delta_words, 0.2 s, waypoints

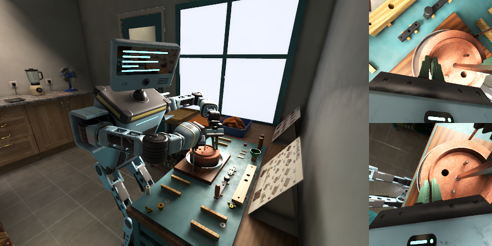R 69 527 933, 0 85 53, 100 -2 3, 7. L 204 527 946, 4 85 -53, -100 2 -3, 7. Base. Camera 651, 0 35 94, 100 -1 0

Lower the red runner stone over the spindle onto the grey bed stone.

R left 1 down 1 away 2 ccw 1 open 25 L left 1 up 1 near 1 ccw 1 open 25 B500500500
